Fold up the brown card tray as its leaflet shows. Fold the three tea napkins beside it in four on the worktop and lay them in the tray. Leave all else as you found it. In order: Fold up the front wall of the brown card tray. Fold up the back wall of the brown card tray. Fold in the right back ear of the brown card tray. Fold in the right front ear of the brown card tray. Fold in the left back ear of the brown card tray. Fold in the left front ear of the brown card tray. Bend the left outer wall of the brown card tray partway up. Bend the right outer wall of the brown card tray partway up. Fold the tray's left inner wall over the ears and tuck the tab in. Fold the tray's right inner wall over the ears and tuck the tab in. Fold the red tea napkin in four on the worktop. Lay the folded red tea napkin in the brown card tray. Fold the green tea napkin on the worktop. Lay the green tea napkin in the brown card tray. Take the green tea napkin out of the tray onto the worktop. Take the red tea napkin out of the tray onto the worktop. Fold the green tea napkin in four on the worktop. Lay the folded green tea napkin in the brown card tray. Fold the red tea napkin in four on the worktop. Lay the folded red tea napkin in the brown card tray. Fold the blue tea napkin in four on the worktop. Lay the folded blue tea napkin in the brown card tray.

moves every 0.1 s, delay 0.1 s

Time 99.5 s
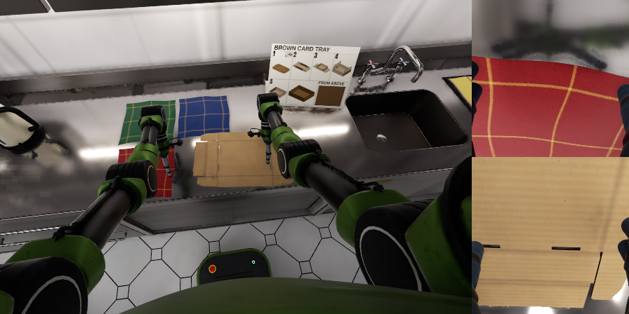C561 R531715381500600500486500599126t500425646i512574647m488574647e540629318 L421715365500600500514500401126t500575645i512426647m488426647e430629302

R500499498 L500499498
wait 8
R501498499501501500500t500501500i500499500m500499500 L501498499t500499500i500501500m500501500
R503497503504505498500t500509500i500491500m500491500 L503497502502498501500t500491500i500509500m500509500
R506496507507509496500t500512500i500488500m500488500 L505496506504495502500t500488500i500512500m500512500
R508495510510513495500t500511499i500489499m500489499 L507495508505493503500t500489500i500511500m500511500
R509495511511515495500t500510499i500490499m500490499 L508495509506492504500t500489500i500511500m500511500
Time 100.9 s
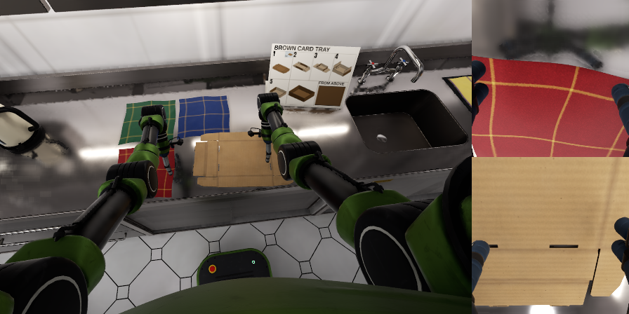C561 R531715382502600503490497599115t500433646i512565647m488565647e540630317 L422715366499600501516501401115t500567646i512435647m488435647e431629302

R509494510512516495500t500511500i500489500m500489500 L508494510505492504500t500489500i500511500m500511500
R509493510512516495500t500512500i500488500m500488500 L509494510506492503500t500489500i500511500m500511500
R509493508511517495500t500512500i500488499m500488499 L509494510505492503500t500489500i500511500m500511500
R510492508511517495500t500512495i500488494m500488494 L510494510506491503500t500489500i500511500m500511500
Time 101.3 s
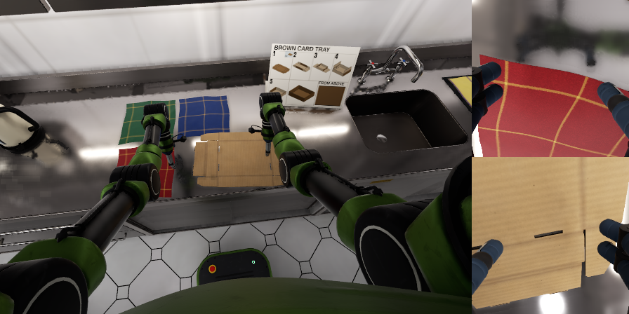C561 R534713386509599514506486599088t500447646i512552647m488552647e541634312 L424713370495600507524508403088t500553646i512448647m488448647e432630301

R510491506511518496500t500512489i500487488m500487488 L510494510505491503500t500489500i500511500m500511500
R510490505511518497500t500513485i500487486m500487486 L510493510506490502500t500489500i500511500m500511500
R510489503511518497500t500511489i500490490m500490490 L510493509505490502500t500489500i500512500m500512500
R510489502511519497500t500502499i500499499m500499499 L511493508506490502500t500488500i500512500m500512500
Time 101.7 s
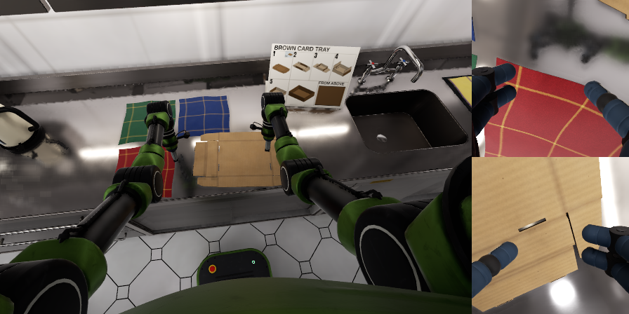C561 R537711389517596523523474594053t500463635i512534635m488534635e542638308 L427712374491599512533514407062t500540646i512461647m488461647e434631300

R510489500511519498500t500508497i500495498m500495498 L512493508505490502500t500488500i500512500m500512500
R510489499510520499500t500499499i500498498m500498498 L513493508505489501500t500492498i500506499m500506499
R509489497510520499500t500507496i500492496m500492496 L513492508505489501500t500496500i500503500m500503500
R509489496510521499500t500500499i500500499m500500499 L513492508505488501500t500493498i500505499m500505499
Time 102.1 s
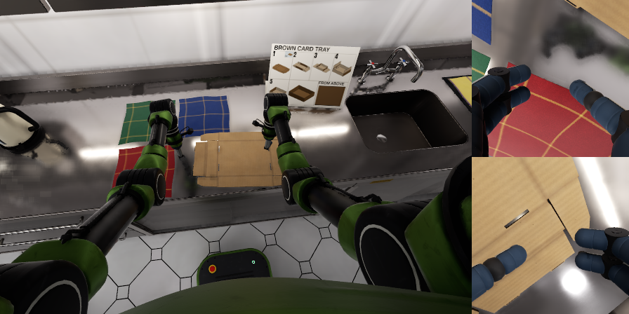C561 R541708390525592529540463583040t500471630i512528631m488528631e543641302 L430710377487598516543520412035t500526646i512474647m488474647e436632299

R509489494510521500500i500501501m500501501 L514492507505488501500t500484495i500513497m500513497
R509489492509521501500 L515492507505488501500t500496499i500504499m500504499
R509489491509521501500 L516492505505488500500t500505502i500498501m500498501
R508490490509522502500 L516492505505487500500t500509503
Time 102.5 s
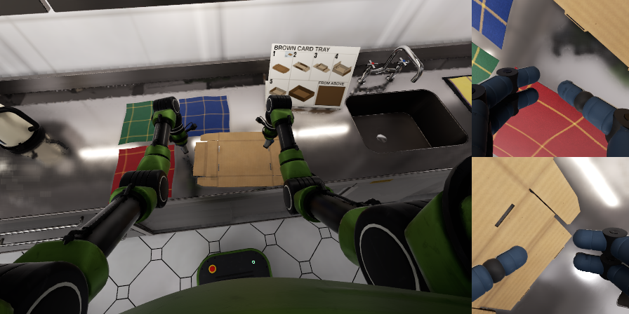C561 R544704389532589532558455568039t500471629i512527631m488527631e545645296 L435708380484597519553525419016t500515642i512482645m488482645e437633298

R507491488508522502500 L517492504504487499500
R506492487508522503500 L517492503504487499500
R506493486507523504500 L517492502504487498500i500499500m500499500
R505494484507523505500 L518493501503486498500
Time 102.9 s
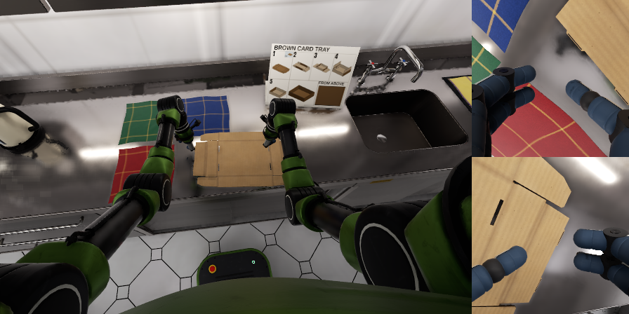C561 R546702386538587532572451548039t500471629i512527631m488527631e545648290 L440705382481596521564528428029t500524645i512478647m488478647e439635296

R504494484507523505500 L519493500503486497500
R503495482507523506500 L520494500502486497500
R502496482506522506500 L519494499502486497500
R502497481506522507500 L520494498501486497500
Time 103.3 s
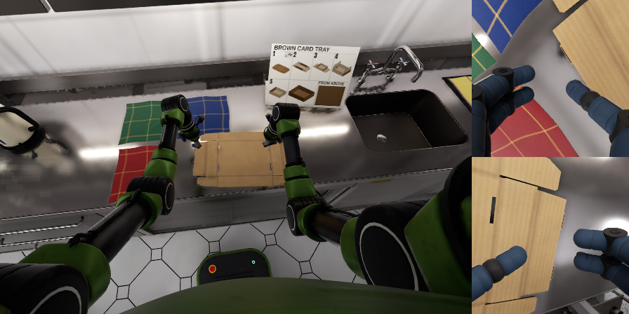C561 R548700381541587529584452525039t500471629i512527631m488527631e546651283 L445704382480596521575529440030t500524645i512477647m488477647e441636295

R501498481505522507500 L520494497501486497500
R499498480505522508500 L521495496501487496500
R498499480504522509500 L520495496501487496500
R497499480504522509500 L520496495500487495500
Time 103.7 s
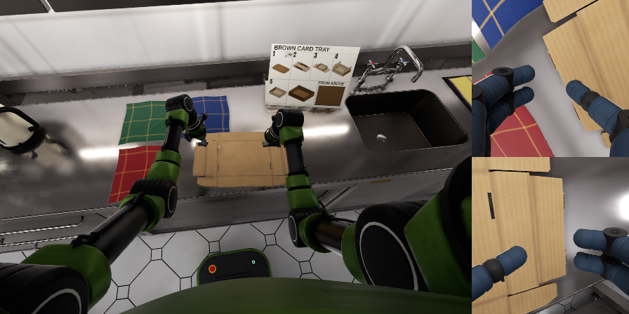C561 R548699376540588524591458501039t500471629i512527631m488527631e547653276 L452702382480596519584527452030t500524645i512477647m488477647e443637293

R497500480503522510500 L520496495499487495500
R496501480503522510500 L521496494499488495500
R495501481503521511500 L520496494499488495500
R494502481502521511500 L520496493499488495500
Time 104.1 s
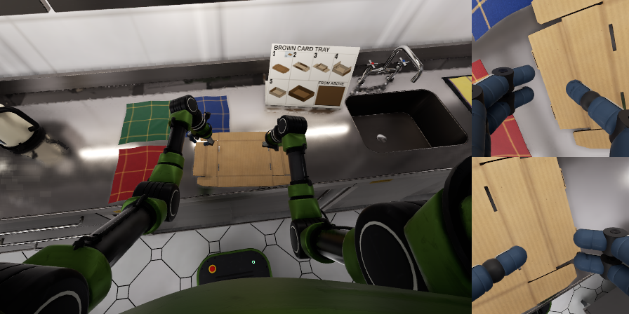C561 R547699370536592518592468478039t500471629i512527631m488527631e548654270 L458701381483597516591522464030t500524645i512477647m488477647e444638292

R493502481502520511500 L520497492498488495500
R492502481502520511500 L520497492498489495500
R491501481502519512500 L519497492497489495500
R491501482502519512500 L519497492497489495500
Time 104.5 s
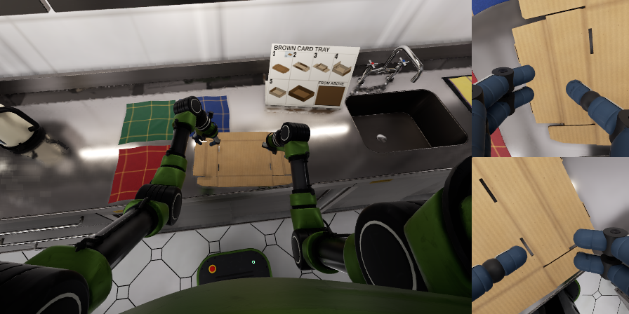C561 R545700364528595513588480457039t500471629i512527631m488527631e548655263 L465700379486598512596517476030t500524645i512477647m488477647e446639290

R490501483501518512500 L519497492497490495500
R490501484501518512500 L519497492497490495500
R490500484501518513500 L519497492497490494500
R489500484501518513500 L518497492497490494500
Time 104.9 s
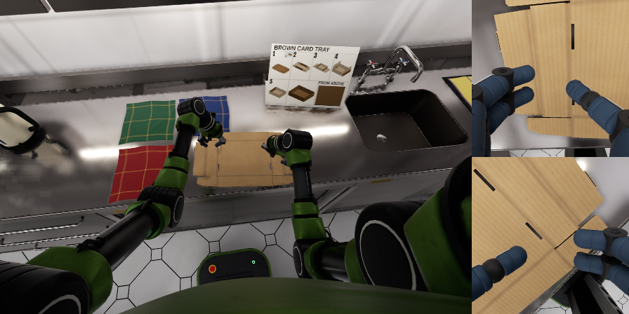C561 R542701359518598510579491440039t500471629i512527631m488527631e549656257 L471699377490599508598511486030t500524645i512477647m488477647e447640289

R489499485500518513500 L518497491497491494500
R488498485500517514500 L517497491497491495500
R488498486500517514500 L517497491497492495500
R489497487500516513500 L517496492497492495500
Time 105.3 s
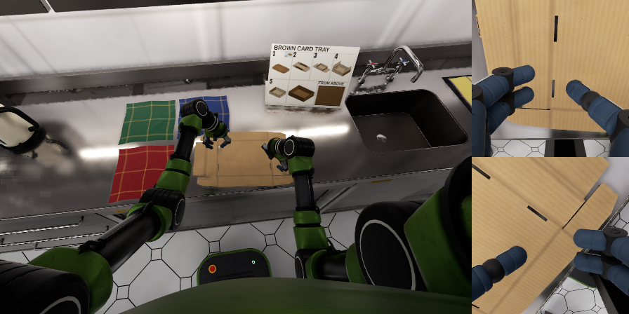C561 R542700356506600508567502426039t500471629i512527631m488527631e554655252 L481698375495600503600505497030t500524645i512477647m488477647e453640288

R492498490500511510500 L513497494497494496500
hold
hold
hold
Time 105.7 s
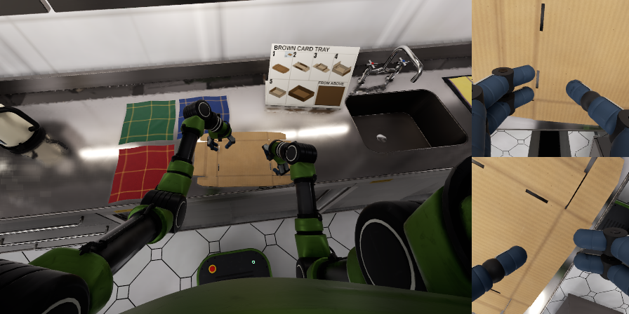C561 R539700353495600508556510417039t500471629i512527631m488527631e554655248 L485697373499600500600501504030t500524645i512477647m488477647e453641287

L499499499
R499499499
hold
hold
Re500504502 Le500504501
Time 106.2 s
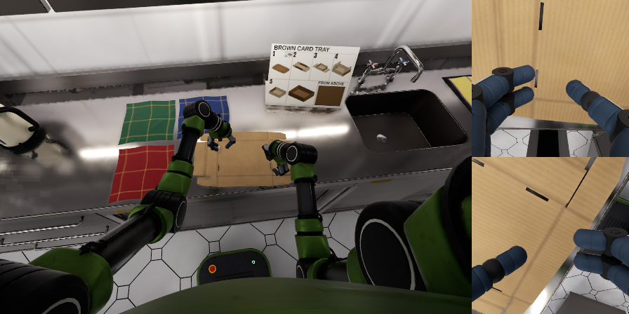C561 R535700351494599508555510417039t500471629i512527631m488527631e549656246 L481698372500600500600500504030t500524645i512477647m488477647e448642286

R500499499e500508502 Le500508501
Re500513503 Le500512501
Re500517504 L500498499e500515501
Re500520504 Le500518502
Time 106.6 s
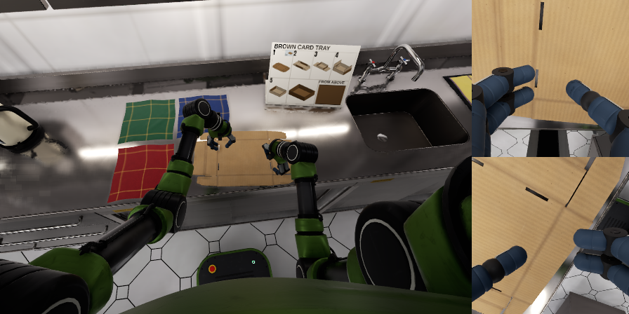C561 R535699351494599508555510417039t500471629i512527631m488527631e549656246 L481696372500600500600500504030t500524645i512477647m488477647e448642287

R499498499500501500500e500523505 Le500521502
Re500526506 Le500523503
Re500528508 Le501525504
Re500529509 Le501526505
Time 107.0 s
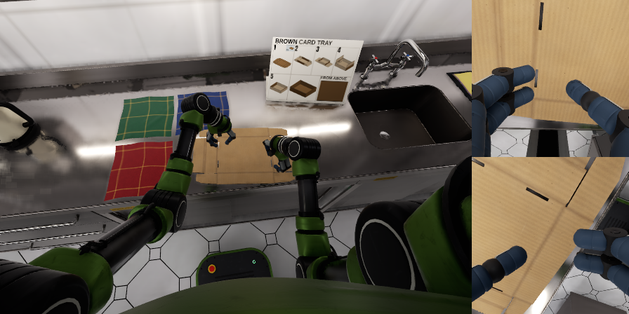C562 R537692348494599509554510416039t500471629i512527631m488527631e551656244 L484690369500600500600500503030t500524645i512477647m488477647e451642284

R500499499e500530510 Le501526505
Re500530511 Le501526506
R500499499e500530512 Le501525506
Re500529513 Le501524507
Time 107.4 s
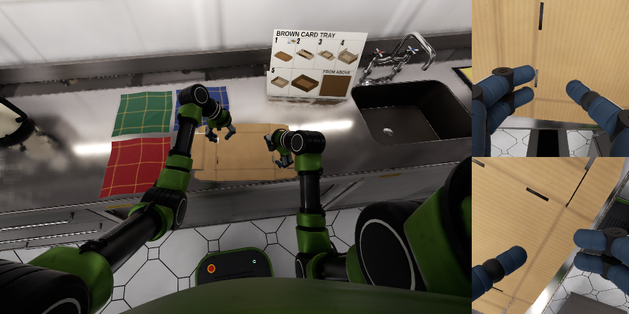C561 R538684352494599509554510416039t500471629i512527631m488527631e552657249 L485682372500600500600500504030t500524645i512477647m488477647e452642288

Re500528513 Le501523507
Re500525513 L499499499e501521507
Re500522512 Le501518506
R500500499e500519511 L499500499e501515506
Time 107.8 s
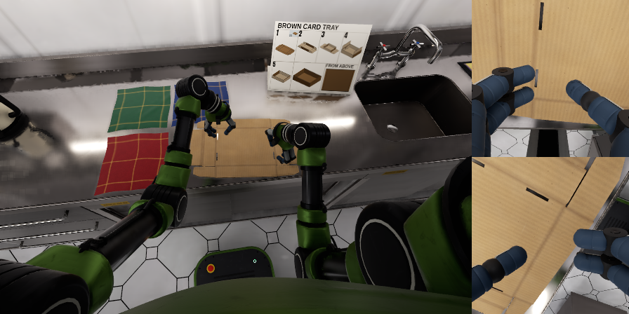C561 R540671356494599508555510417039t500471629i512527631m488527631e555653257 L486669376500600500600500505030t500524645i512477647m488477647e455637293

Re500515509 Le501512505
hold
Re500508505 Le501506503
hold
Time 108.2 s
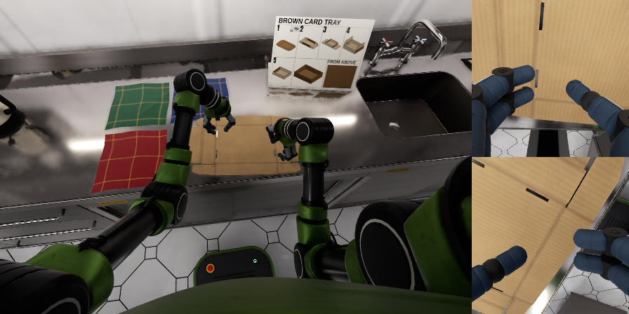C561 R538669351494599508555510417039t500471629i512527631m488527631e552656255 L484666371500600500600500505030t500524645i512477647m488477647e453638290

hold
hold
hold
R497505496501501500500 L502505499
R495510493501503500500 L504511499
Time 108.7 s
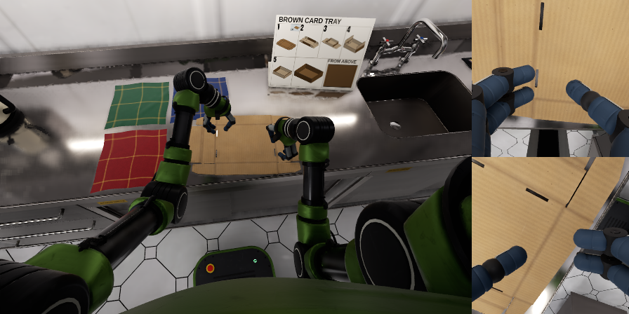C561 R542667349494599508555510417039t500471629i512527631m488527631e557655254 L488664369500600500600500505030t500524645i512477647m488477647e457637288

R492516489501505500500 L507519500
R490519486501506500500 L508523500
R489523484501508501500 L510527501501500500500
R488525483502508501500 L511529500
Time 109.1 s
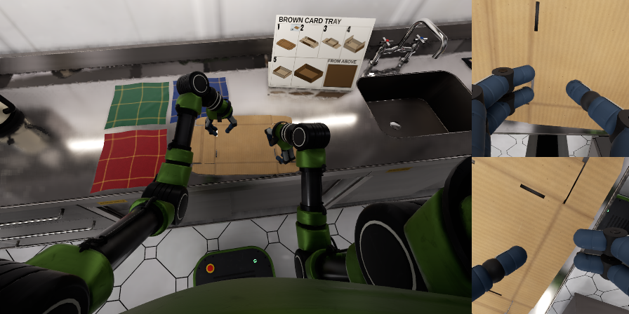C561 R540671347494599509551511415039t500471629i512527631m488527631e557655248 L490669369500600499600500505030t500524645i512477647m488477647e458637287

R488526483502509501500 L511530500
R488525484502508500500 L510528500
R489522486502507500500 L509525500
R491518488501506500500 L507520500
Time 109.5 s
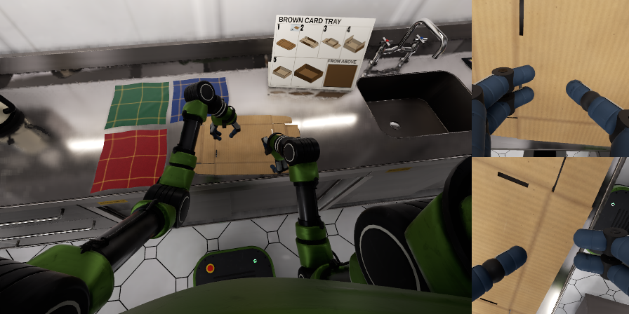C561 R537678342494599512543513411039t500471629i512527631m488527631e559654239 L493678370500600500600500505030t500524645i512477647m488477647e459638286

R494511492 L505514500
hold
hold
hold
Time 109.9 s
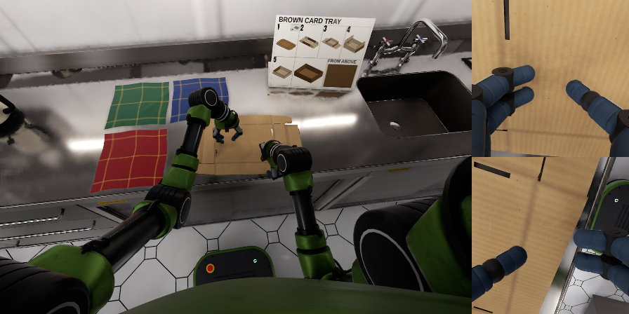C561 R534683339495599513539513409039t500471629i512527631m488527631e560653234 L495683370500600500600500505030t500524645i512477647m488477647e459638286

hold
L500499499
hold
hold
R499500498
L500498498
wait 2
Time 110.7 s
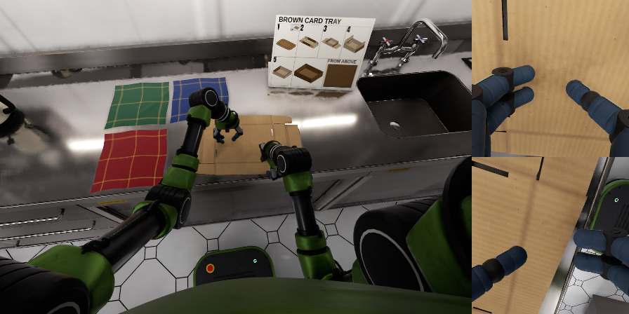C561 R529684342495599513538514408039t500471629i512527631m488527631e554654237 L490684374500600500600500504030t500524645i512477647m488477647e454640289

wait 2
L499500499
L499502499
L499503499
L500505499
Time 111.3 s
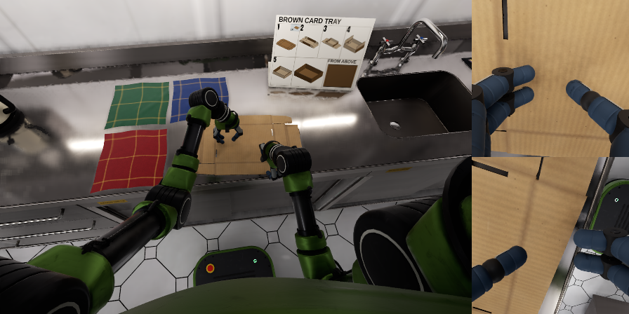C561 R529685342495599513538514409039t500471629i512527631m488527631e554654237 L490684374500600500600500504030t500524645i512477647m488477647e454640289

L500505499
L500505499
L499505500
L499505500
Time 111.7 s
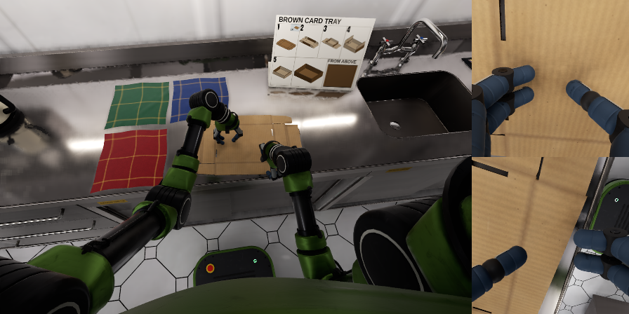C561 R534683339495599513539514409039t500471629i512527631m488527631e560653234 L495685370500600500600500505030t500524645i512477647m488477647e459639285

L499505500
L500504499
L500505499
L500505499
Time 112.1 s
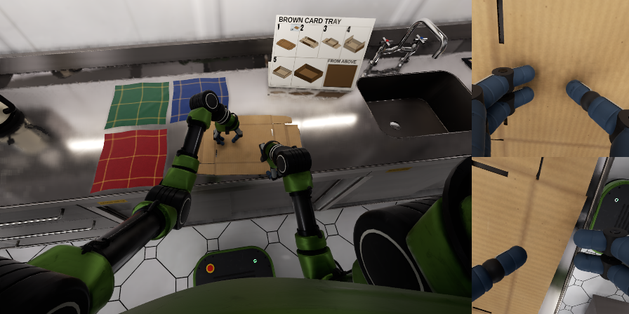C561 R534683339495599513539514409039t500471629i512527631m488527631e560653234 L495687370500600500600500505030t500524645i512477647m488477647e459639285

L500505499
L499505499
L500499499
hold
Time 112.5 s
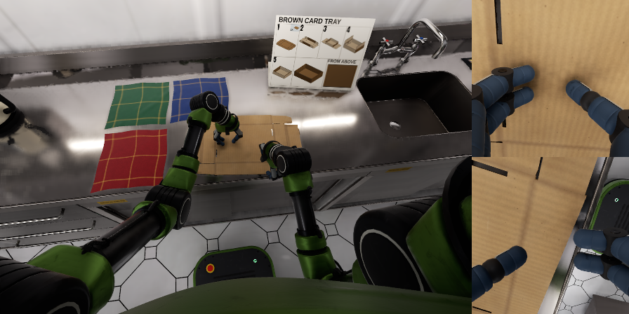C561 R534683339495599513539514409039t500471629i512527631m488527631e560653234 L495688371500600500600500505030t500524645i512477646m488477646e459639286

hold
hold
hold
Lt500501501
hold
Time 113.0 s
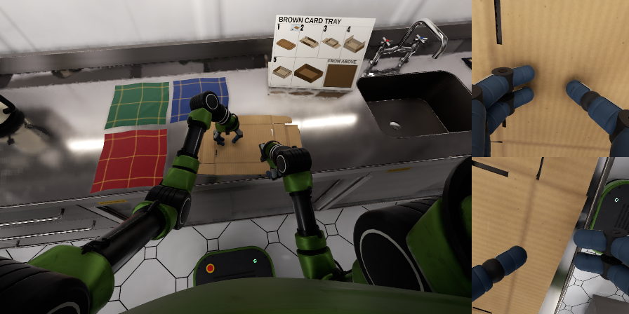C561 R534683339495599513539514409039t500471629i512527631m488527631e560653234 L496688370500600500600500505030t500524645i512477646m488477646e459639285

L499501499
L499502499
hold
L499503499500501500500
Lt500501500
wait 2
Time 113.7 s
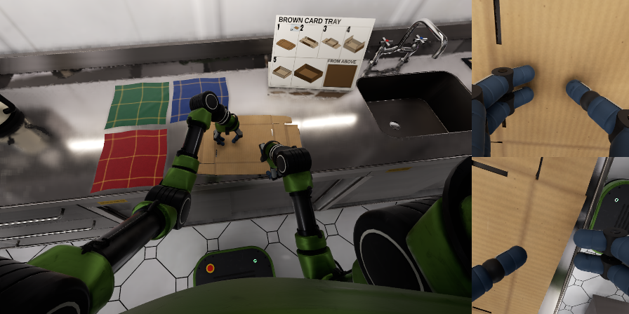C561 R534683339495599513539514409039t500471629i512527631m488527631e560653234 L496688371500600500600500504030t500524646i512477646m488477646e459639286

hold
hold
hold
L499503498
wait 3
R497501499
R495502498499500500500 Lm500500501
R494503498
R493503498498500500500
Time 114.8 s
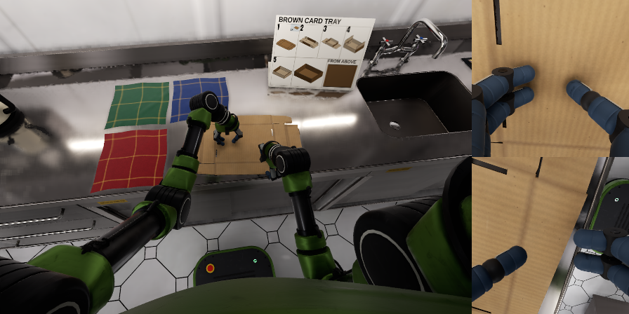C561 R533684339495599512539513409039t500471629i512527631m488527631e560653234 L495688371500600500600500504030t500524645i512477646m488477646e459639286

R493504498
R493504498498500501500
R494504498
R493503498 Lm500499500
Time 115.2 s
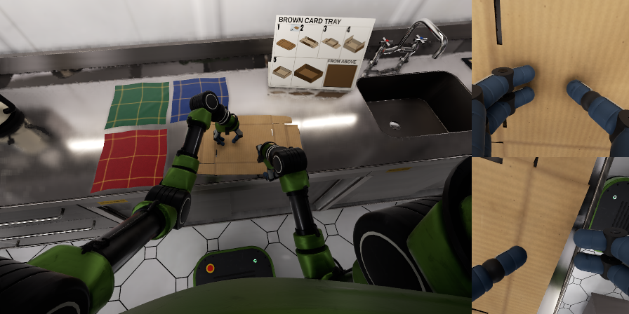C561 R531685338495599510539512408039t500471629i512527631m488527631e561653235 L495688371500600500600500504030t500524645i512477646m488478647e459638286

R493503498499500500500
R493504498499500500500
R494504498498500501500
R495504498
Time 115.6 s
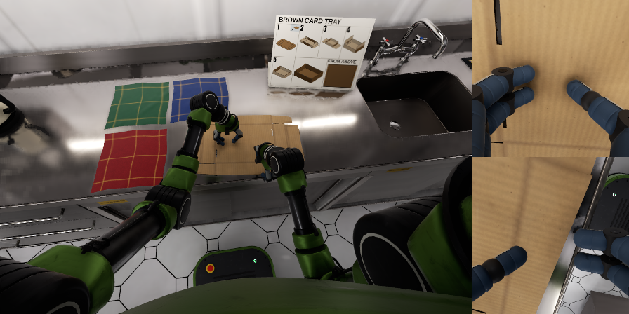C561 R529686338494599509539511408039t500471629i512527631m488527631e561654236 L495688371500600500600500504030t500524645i512477646m488477646e459639286

Lm500499501
hold
R499500499500499500500
Lm500498501
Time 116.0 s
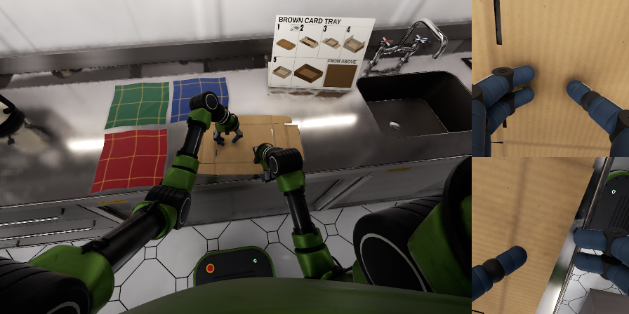C561 R528687338493599508538510408039t500471629i512527631m488527631e561654236 L495688371500600500600500504030t500524645i512477646m488477647e459639286

hold
Lt500500501
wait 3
R499501499500497500500 Lt500501500
R498502498500494500500
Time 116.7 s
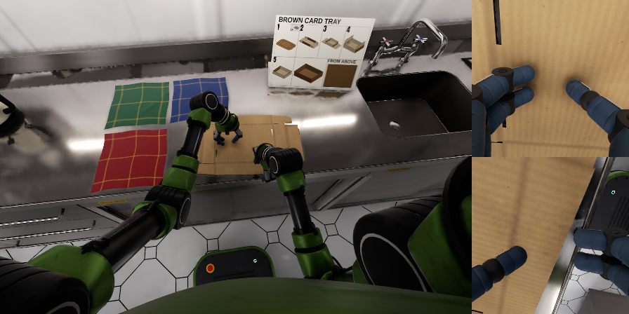C561 R523688341493599508539510408039t500471629i512527631m488527631e555655239 L491689374500600500600500503030t500524646i512477646m488477647e454640290

R498503497499492500500
R498503497499492500500
R499503497499494500500
R499503498500495500500
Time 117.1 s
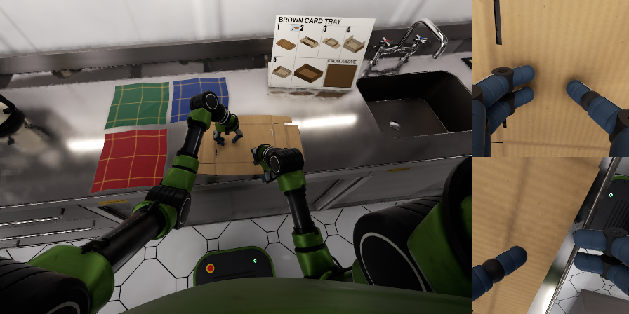C561 R528688337493600506546509412039t500471629i512527631m488527631e561654236 L495688371500600500600500504030t500524646i512477646m488477647e459639286

R499503498
R499503499
R500503499 Lm500498500
R500503499
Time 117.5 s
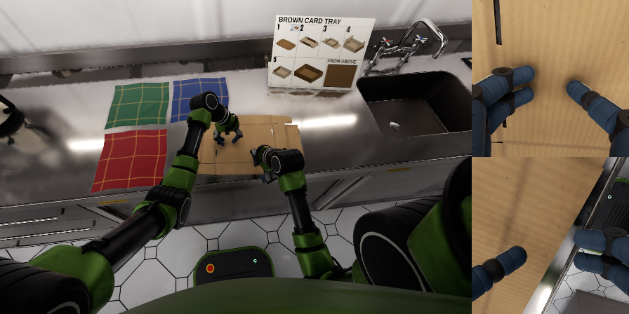C561 R528689337493600506549509413039t500471629i512527631m488527631e561654236 L495688371500600500600500504030t500524646i512477646m488477647e459638286

R500503499
R499503499 Lt500501500
R499503499
hold
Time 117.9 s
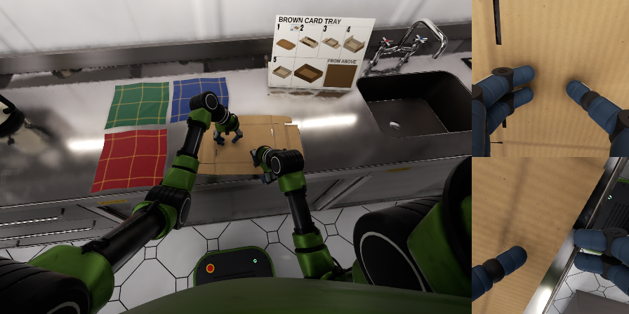C561 R528690337493600506549509413039t500471629i512527631m488527631e561654236 L495688371500600500600500504030t500524645i512477646m488477646e459639286

R500502499
R500502500 Lm500498501
R500502500
R500502500
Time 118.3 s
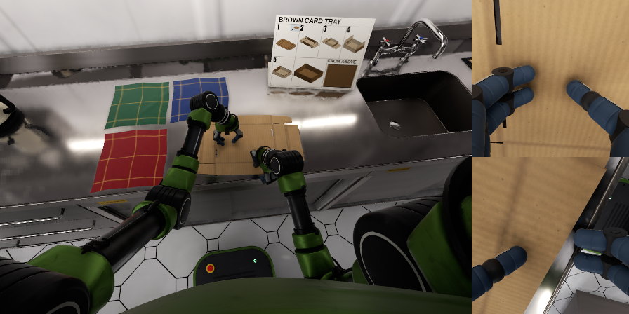C561 R528691337493600506549509413039t500471629i512527631m488527631e561653235 L495688371500600500600500504030t500524645i512477646m488477646e459639286

R499502499
R499502499
R499502499
R500502499
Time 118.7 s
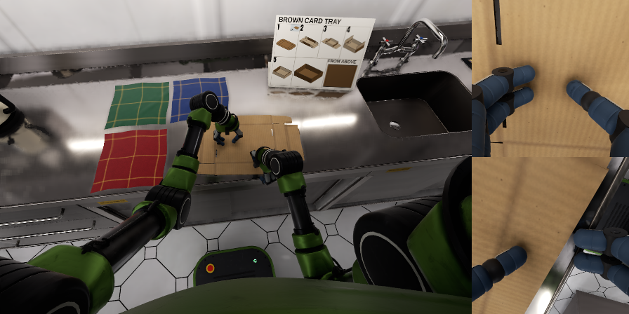C561 R528692337493600506549509413039t500471629i512527631m488527631e561653235 L495688371500600500600500504030t500524645i512477646m488477646e459639286

R500499499i500501500 Li500499501
hold
Lt500500501
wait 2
Lm500499501
hold
R499500500 Lt500501500
R499500501
R499500502 Li500499500
R500500503
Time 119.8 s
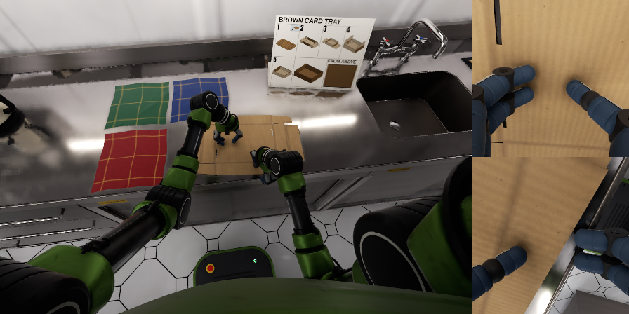C561 R528692337493600506549509413040t500471629i512528630m488527631e561653235 L495688371500600500600500504030t500524646i512477647m488477647e459639286

R500500503
R500500503
hold
R500500503i500499500
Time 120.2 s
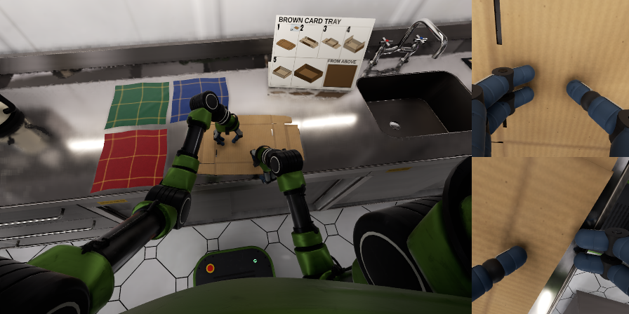C561 R528692338493600506549509413040t500471629i512529630m488527631e560654236 L495688371500600500600500504030t500524646i512477647m488477647e459638286

R500500503
R500500503i500498500
R499500503i500497500
R499500503
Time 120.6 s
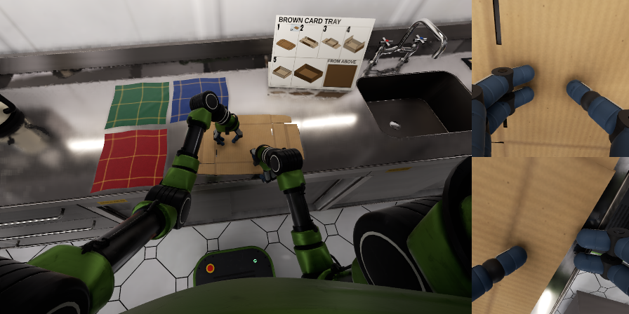C561 R528692339493600506549509413041t500471629i512530631m488527631e560654237 L495688371500600500600500504030t500524646i512477647m488477647e459638286

R499501504i500496500
R499501504i500495500
R499501504 Lm500499500
Ri500494500 Li500501500
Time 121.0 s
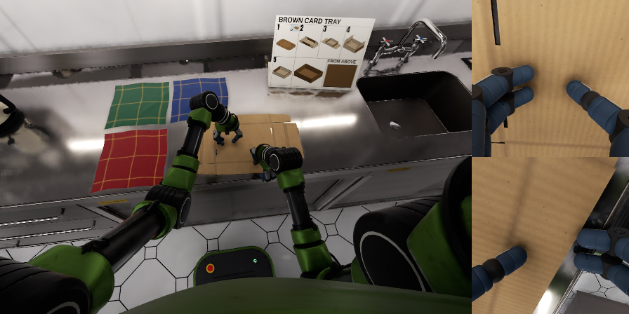C561 R528692340493600506549509413041t500471629i512530631m488527631e560654239 L495688371500600500600500504030t500524646i512476647m488477647e459638286

R500500503 Lm500499500
L500503498
Ri500494500
hold
